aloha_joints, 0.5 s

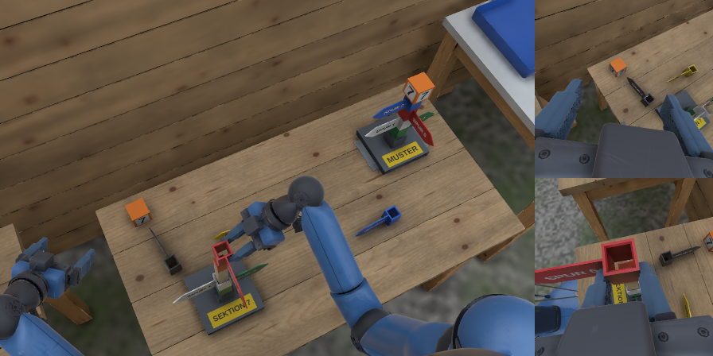R joints -4 14 108 50 -106 -62, 498 -20 360, 3 74 -67, 100 -4 0, 35. L joints 25 23 103 45 -97 -47, 623 301 418, 59 -49 -64, -64 -77 0, 94. Torso joints 776. Base. Camera 129 127 1504, 39 -23 -89, -45 -89 4
[0.444, 0.410, 1.801, 0.778, -1.700, -0.823, 1.00, -0.073, 0.236, 1.884, 0.876, -1.850, -1.084, 0.37, 0.776, 0.000, 0.000, 0.000]

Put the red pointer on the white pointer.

[0.444, 0.411, 1.798, 0.779, -1.699, -0.824, 1.00, -0.091, 0.262, 1.838, 0.879, -1.852, -1.111, 0.00, 0.776, 0.000, 0.000, 0.000]
